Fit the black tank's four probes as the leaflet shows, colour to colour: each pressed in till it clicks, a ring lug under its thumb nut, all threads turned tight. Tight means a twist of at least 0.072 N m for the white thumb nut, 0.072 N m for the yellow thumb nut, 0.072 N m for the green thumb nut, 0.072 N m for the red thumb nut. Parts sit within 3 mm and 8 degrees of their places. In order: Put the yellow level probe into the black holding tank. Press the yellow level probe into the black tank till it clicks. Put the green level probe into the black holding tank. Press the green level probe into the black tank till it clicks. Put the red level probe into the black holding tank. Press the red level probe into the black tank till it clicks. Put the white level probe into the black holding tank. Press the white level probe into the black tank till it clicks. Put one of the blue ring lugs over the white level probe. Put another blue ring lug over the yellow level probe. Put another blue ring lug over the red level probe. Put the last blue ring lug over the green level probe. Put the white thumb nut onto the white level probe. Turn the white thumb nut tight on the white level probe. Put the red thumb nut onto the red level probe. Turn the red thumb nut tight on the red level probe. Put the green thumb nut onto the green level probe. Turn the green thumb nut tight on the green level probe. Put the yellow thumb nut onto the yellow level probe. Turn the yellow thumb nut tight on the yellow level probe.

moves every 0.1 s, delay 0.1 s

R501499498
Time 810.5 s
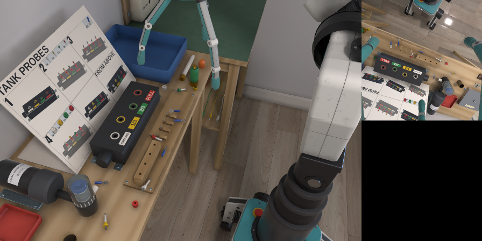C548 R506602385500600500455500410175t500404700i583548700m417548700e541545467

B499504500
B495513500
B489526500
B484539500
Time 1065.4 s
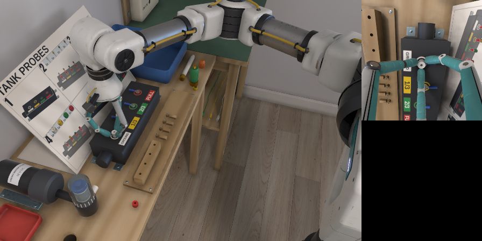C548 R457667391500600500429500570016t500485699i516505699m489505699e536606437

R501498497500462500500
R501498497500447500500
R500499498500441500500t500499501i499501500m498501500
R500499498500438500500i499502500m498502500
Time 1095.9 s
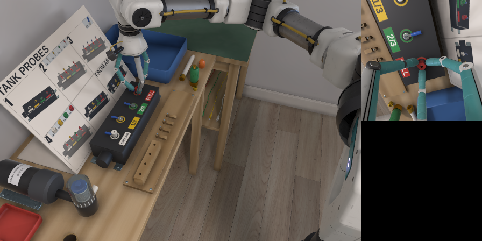C548 R469667436500600500439500579017t500486699i513508699m487508700e559608452

R500499499500420500500e500497500
R500499499500421500500t500498501i501500500m499500500
R501498499501421500500t500499500
R501499499501421500500e501496501
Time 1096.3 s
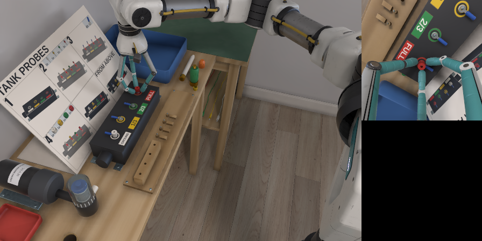C548 R469667436500600500400500502020t500484700i514508699m486509700e559607452

R501499499500420500500
R500498499500420500500
R500498499500420500500
R501498498500421500500e500498500
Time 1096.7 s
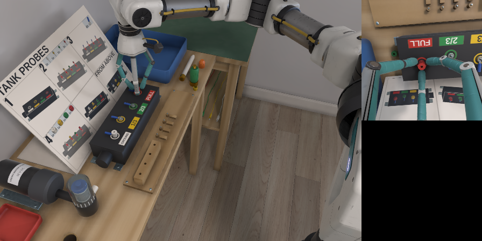C548 R469667436500600500436500423020t500484700i514508699m486509700e559606452

R501499498500421500500
R501499498501421500500
R501499499501420500500e500498500
R500499499500420500500
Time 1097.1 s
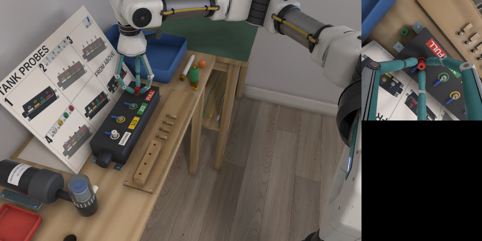C548 R469667436500600500519500402020t500484700i514508699m486509700e559606452

R500498499500420500500
R500498498500421500500e500497500
R501498498500421500500
R501498499500421500500
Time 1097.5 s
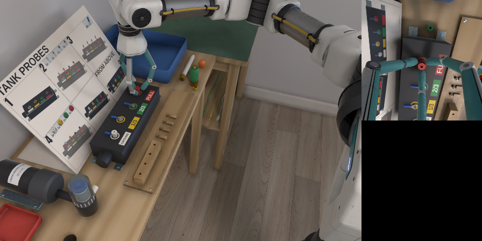C548 R469667436500600500588500453020t500484700i514508699m486509700e559605452

R501498499500424500500
R500499499500445500500
R500499499500469501500
hold
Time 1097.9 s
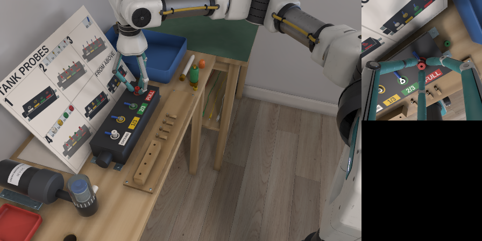C548 R469667436500600500598500519020t500484700i514508699m486509700e559605452

hold
hold
hold
Rt500505500i496497500m504497500
hold
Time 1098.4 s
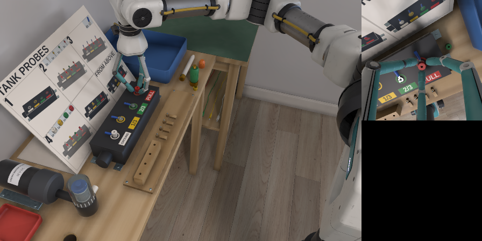C548 R469667436500600500597500522018t500485700i513508699m486508700e559605452

Rt500505500i496497500m504497500
Rt500501500i496498500m501500500
Rt500504498i495498498m505497498
Rt500509496i489494495m511494495
Rt500513495i485491493m516491493
Rt500509497i489493495m513493495
R501498498500513500500i489493495e499497500
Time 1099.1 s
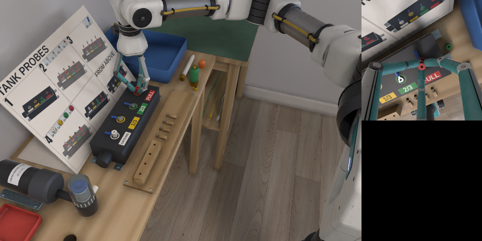C548 R469667436500600500598500522009t500489699i509506699m490505699e559605452

R501498498500537499500t500509497i488493495
R501498498500559499500
R501498499501573500500
R501498499501577500500t500511497i485493494m512493495e499502500
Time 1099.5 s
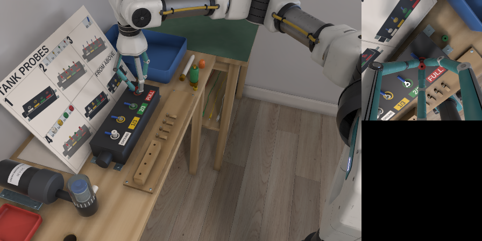C548 R469667436500600500596500471009t500489699i510505699m491506699e559605452

R501498499501579500500t500512496i484492493m514492494
R501498499500579500500t500513495i482491492m516491493
R501498499500580500500e501501500
R501497498500580500500
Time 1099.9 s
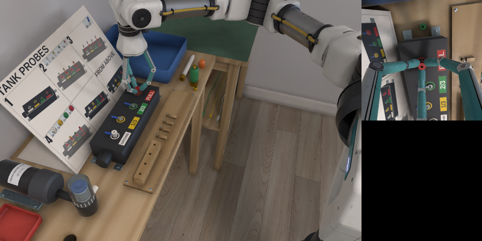C548 R469668436500600500538500407009t500489699i510505699m490505699e559606452

R501497498500580500500
R501498498500579500500
R501497498500579500500e499503499
R501497498500579500500
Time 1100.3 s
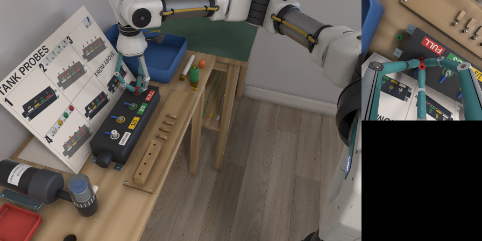C548 R469668436500600500452500412009t500490699i510505699m490505699e559606452

R501497498500580500500
R501498498500580500500e499502500
R500497498501580500500
R500497498501580500500
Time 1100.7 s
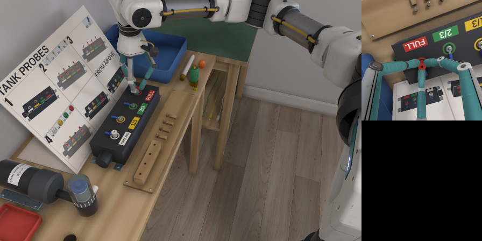C548 R469668436500600500401500483009t500490698i510506699m490505699e559607452

R500497498500579500500
R500497498500579501500e499504499
R500497498500579501500
R500497498500580500500e499502499
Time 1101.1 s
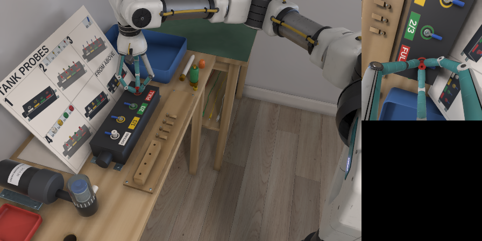C548 R469668436500600500425500566009t500489698i510505699m490505699e559608452

R500497498500580500500
R500497499500580500500
R500497499501580500500e499503499
R501497499501580500500
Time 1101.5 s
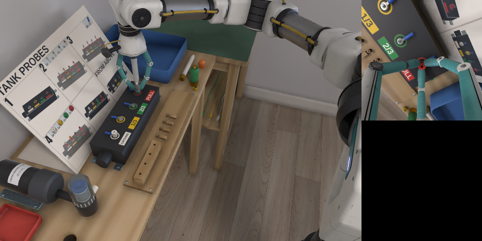C548 R469668436500600500504500600009t500490698i510505699m490505699e558609452

R501497499501579500500
R501497499500566500500e500502500
R501497499500542500500
hold
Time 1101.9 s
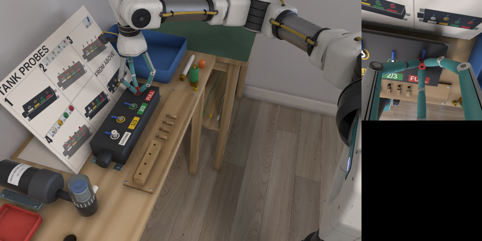C548 R469668436501600500572500570009t500490698i510505699m490505699e558610451

R501497499501507500500
hold
hold
hold
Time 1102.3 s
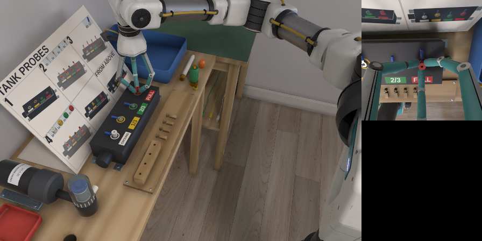C548 R469668436501600500576499565009t500489698i510505699m490505699e558610451

R501497499500475500500t500509497i487492494m513494495
R501497499500450500500t500503499i495497498m504498498
R501497499500430500500t500499500i501500500m500501500
R500497499500423500500t500499500i501501500m499501500e501496501
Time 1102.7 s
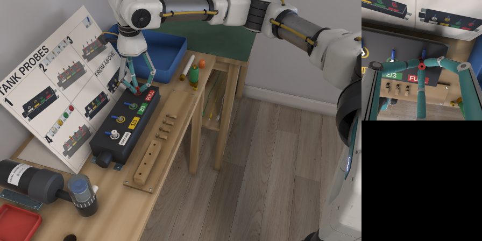C548 R469667436500600500543499590011t500488699i510506699m489505699e558610452

R500498498500421500500t500499500i502501500m499501500
R501498498500421500500t500498500i502501500m498501500
R501499498500421500500e502496501
R501499499500421499500
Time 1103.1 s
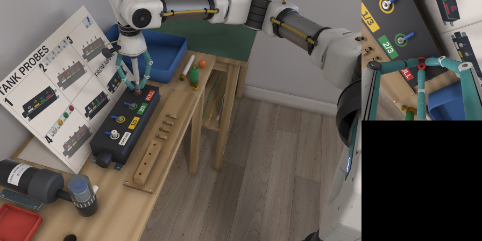C548 R469667436500600501458499591016t500486699i513507699m487507699e559609452

R501499499500420499500i501500500m499501500
R501499498500420499500t500499500i501501500
R500499499500420500500e501497501
R500499499500420500500
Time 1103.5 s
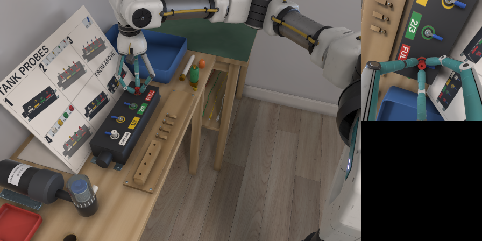C548 R469667436500600500403500524018t500485699i514508699m486508699e559608452

R500498499500421500500t500499500
R500498498500421500500
R501498499500421499500e500497500
R501499499500420499500
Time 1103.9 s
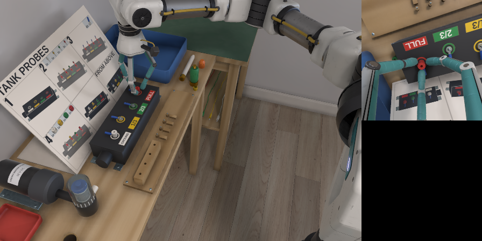C548 R469667436500600500420500439019t500484699i514508699m486508699e559607452

R501499499500420500500
R501499498500420500500
R501499498500420500500e500498500
R501498499500421500500
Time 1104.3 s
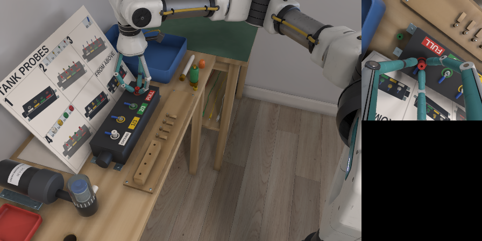C548 R469667436500600500498500400019t500484699i514508699m486508699e559606452

R500498499500421500500
R500498499500421500500e500497500
R500499498500420500500
R500499498500420500500
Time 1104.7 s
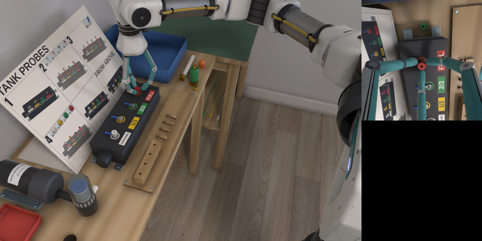C548 R469667436501600500576499435019t500484699i514508699m486508699e559605452

R501499498500420500500
R501498499500424500500e501498501
R501498499500445501500
R500498499500469501500
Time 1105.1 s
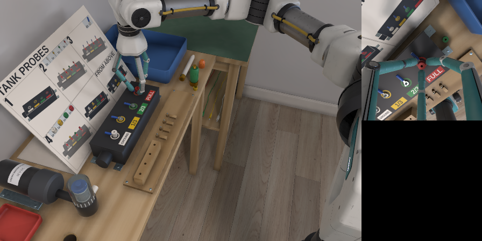C548 R469667436501600500599499513019t500484699i514508699m486508699e559604452

hold
hold
hold
hold
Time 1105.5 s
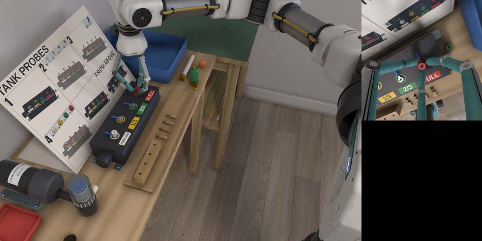C548 R469667436500600500597500523019t500484699i514508699m486508699e559604452

Rt500504500i496497500m504498500
hold
Rm504498500
Rt500504500i499500500m501500500
hold
Rt500501500i498499499m502499499
Rt500504498i491495497m509495497
Rt500509496i485491494m516491494
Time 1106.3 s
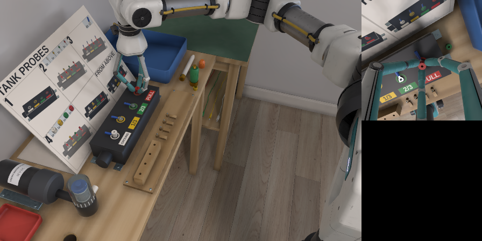C548 R469667436500600500597500523010t500489699i510506699m490506699e559604452

Rt500513495i482489492m518490492
hold
R501498499500513500500t500511496
R501498499500537500500m517492493
R501498499500560500500
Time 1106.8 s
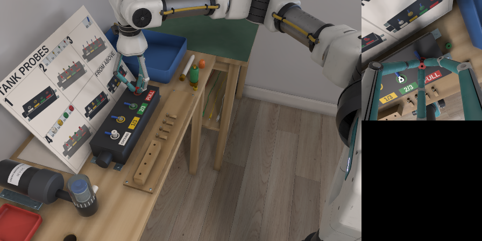C548 R469667436500600500599500510009t500489699i510505699m491505699e559604452

R501498499500573500500e498502499
R501498499500578500500
R501498499500579500500
R501498499500579500500e500501500
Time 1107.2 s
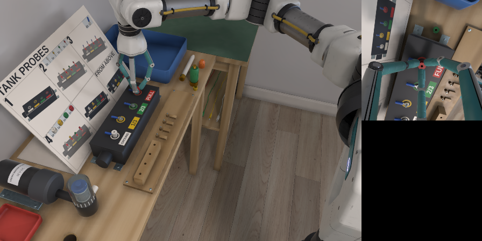C548 R469667436500600500574500433009t500489699i510505699m491505699e559605452

R501498499500579500500
R501498498500580500500
R501498498500580500500
R501498498500580499500e498501499
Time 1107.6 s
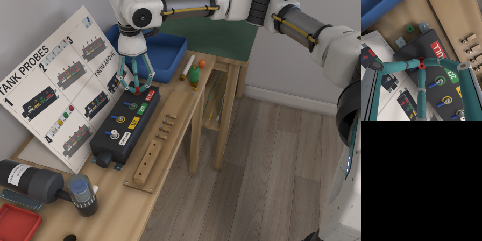C548 R469667436500600500494500400009t500489699i510505699m491505699e559606452

R501498498500579499500
R501498498500579500500t500512496i482491493
R501498498500579500500
R501498498500580500500e499503499
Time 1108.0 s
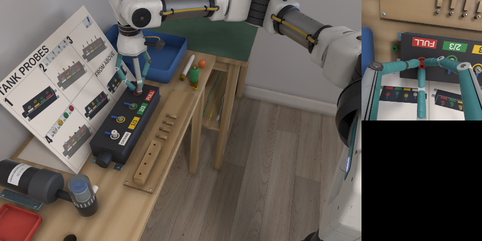C548 R469667436500600500419500441009t500489699i510505699m491505699e559607452

R501498498500580500500
R501498498500580500500
R501498498501580500500e499502499
R500498498500580500500
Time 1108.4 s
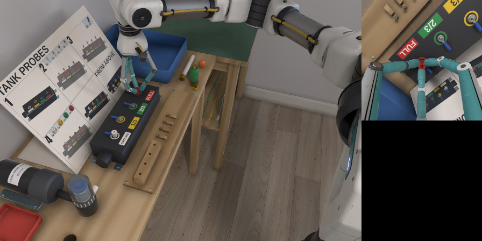C548 R469667436500600500404500527009t500490698i510506699m491505699e559608452

R500498498500579500500
R500498498500579500500
R500498498500579500500e500502500
R500497498501580500500
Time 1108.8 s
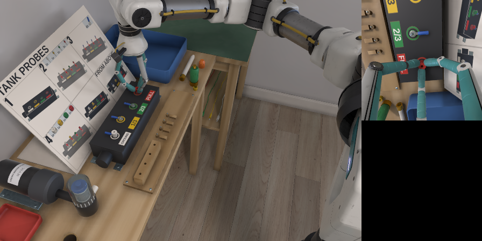C548 R469668436500600500460501592009t500490698i510506699m491505699e558609452

R500497499501580500500
R500498499501580500500
R500498499500580500500e499504499
R501498499500566501500t500511496i482490492m517493493
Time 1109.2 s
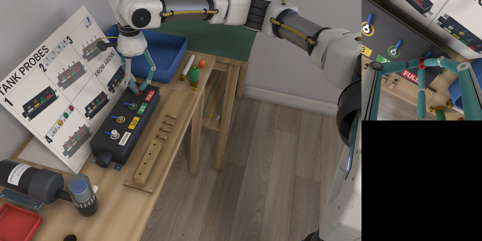C548 R469667436501600500546500589009t500490698i510505699m491505699e558610451

R501497499500543501500
hold
hold
hold
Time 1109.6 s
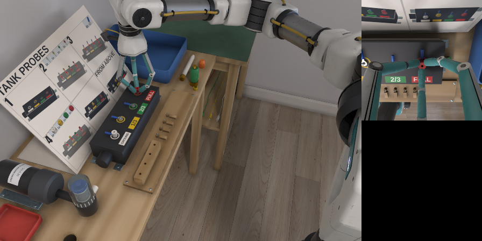C548 R469667436500600500576500565009t500489698i510505699m491505699e559610452

hold
R501498499501475500500t500508497i485493494m512494495
R501498499501450500500t500503499i495498498m504498498
R501498499500430500500t500499500i501500500m500501500e499496500
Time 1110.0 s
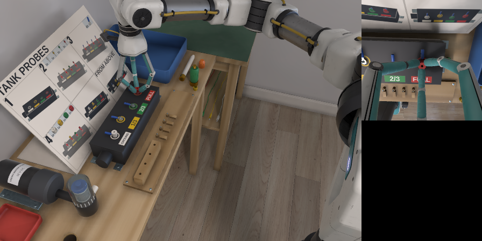C548 R469667436500600500560500580010t500489699i510506699m490505699e559610452

R500498499500423499500t500499500i502500500m500502500
R500498499500422499500t500498500i502500500m499502500
R500498499500421500500t500498500i502501500m499502500
R501499498500421500500e501496501
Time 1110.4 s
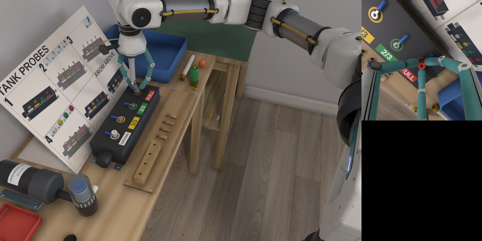C548 R469667436500600500479500598015t500486699i513506700m489507699e558609452

R501498498500420500500
R501498498500420500500i501501500m499501500
R501499498500420500500t500499500m498501500
R501499499500421500500e500497501
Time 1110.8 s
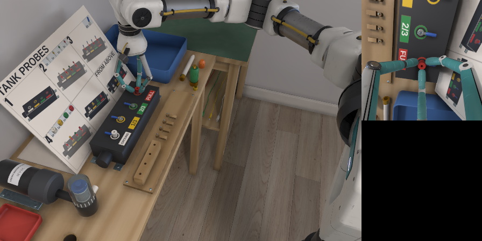C548 R469667436500600500410500544017t500485699i514508700m487508699e559608452

R501499499500421500500t500498501
R500498499500421500500
R500498499500420500500
R500498499500420500500e499497500
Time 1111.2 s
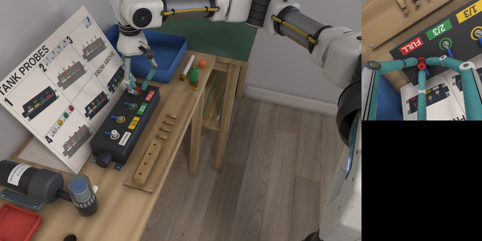C548 R469667436500600500409500459020t500483700i514508700m486508699e559607452

R501499499500420500500
R501499499500421500500
R501499499501421500500e500497500
R501499498501420500500
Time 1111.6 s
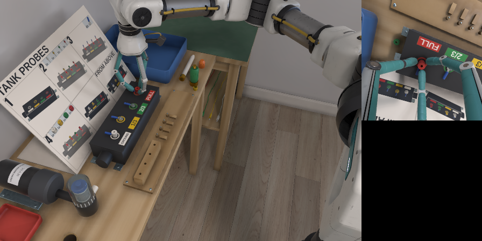C548 R469667436500600500475500403020t500483700i514508700m486508699e559606452

R500498498500420500500
R500498498500420500500
R500499499500421500500e500498500
R501499499500421500500
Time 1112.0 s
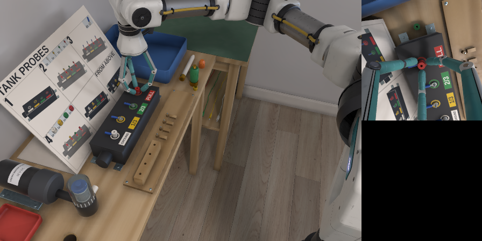C548 R469667436500600500560500420020t500483700i514508700m486508699e559605452

R501498499500421500500
R501498499500420500500
R500499499500424500500e500498500
R500499498500445500500
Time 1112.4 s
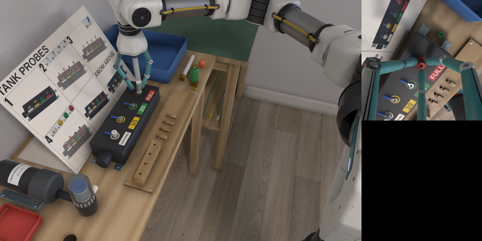C548 R469667436501600500600499496020t500483700i514508700m486508699e559605452

R500498498500469500500
hold
hold
R501499499
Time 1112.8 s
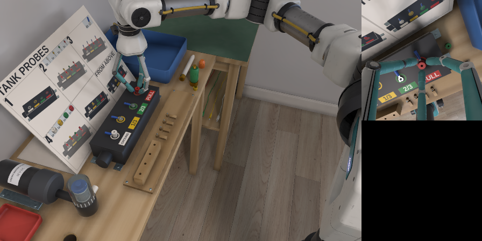C548 R469667436501600500597499523020t500483700i514508700m486508699e559604452

hold
Rt500506500i495497500m504497500
hold
Rt500506500
Rt500500499i499500499m504498500
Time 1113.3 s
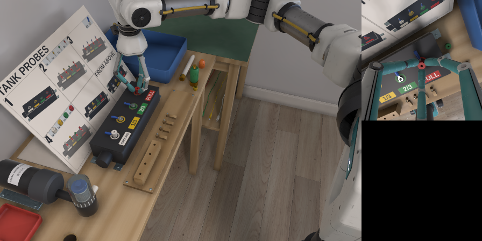C548 R469667436501600500597499523012t500487700i511506700m490506700e559604452

Rt500503499i497498499m502499500
Rt500509497i490495496m508495497
Rt500514496i485491494m513492494
Rt500512496i487492495m512493495
R501498499500513501500
R501498499500537501500i487493495
R501498499500559501500
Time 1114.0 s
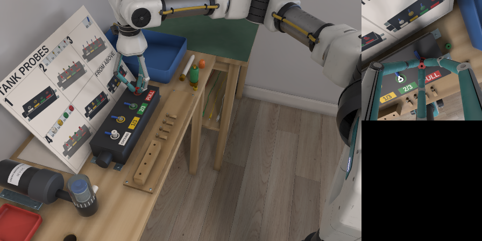C548 R469667436500600500599500516009t500489700i510505699m491506699e559604452

R501498499500573500500e500502500
R501498498500578500500i485494494m512491494
R501498498500579500500t500513496i484493494m514490494
R501498498500579500500t500514495i482492493m515489493e499501500
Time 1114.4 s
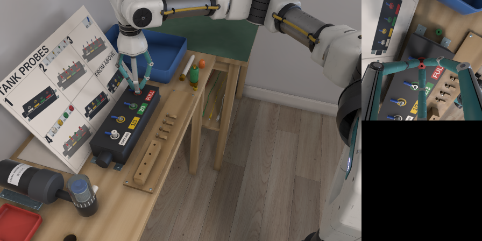C548 R469667436500600500581500441009t500489700i510505699m491506699e559605452

R501498499500579500500m516489492
R500498499500580500500i482492493
R500498499500580500500t500514495
R500498498500580500500e499502499
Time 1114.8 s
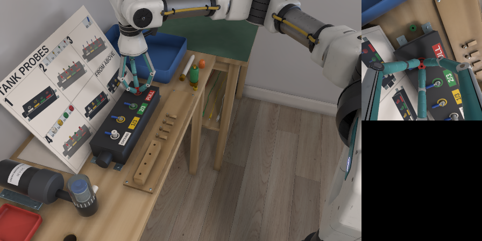C548 R469667436500600500506500400009t500489699i510505699m491506699e559606452

R501498498500580500500
R501498498500580500500
R501498499500580500500i481493492m516488492
R500498499500579500500e499502499
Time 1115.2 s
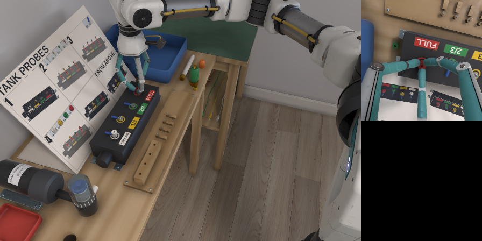C548 R469667436500600500426500433009t500489699i510505699m491506699e559607452

R500498499500579500500
R500498499500579500500
R500498499500580501500
R501498499500580501500e500503500
